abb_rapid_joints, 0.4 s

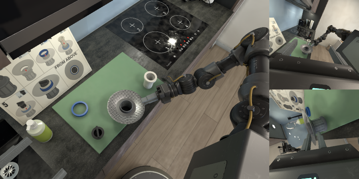R joints 45 87 -104 127 20 8 -40, 378 -315 1003, 61 71 -36, -24 -27 -93, 22. L joints 54 37 -25 115 -60 27 -94, 467 86 1291, -8 -99 -10, -98 7 17, 109. Torso joints 837. Camera 305 58 1722, 17 -48 -86, -85 -52 12
T_ROB_R: MoveAbsJ [44.8,87.1,-103.8,127.5,20.2,7.9,-40.2], vmax, fine, tool0;
T_ROB_R: g_MoveTo 21.8;
T_ROB_L: MoveAbsJ [54.1,37.4,-24.7,115.4,-59.6,27.5,-94.4], vmax, fine, tool0;
T_ROB_L: g_MoveTo 109.2;
Set_torso [836.7];

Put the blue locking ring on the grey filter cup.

T_ROB_R: MoveAbsJ [50.6,89.5,-96.6,128.1,4.0,3.4,-43.4], vmax, fine, tool0;
T_ROB_R: g_MoveTo 70.0;
T_ROB_L: MoveAbsJ [50.7,31.4,-31.0,117.8,-57.8,13.6,-98.0], vmax, fine, tool0;
T_ROB_L: g_MoveTo 100.0;
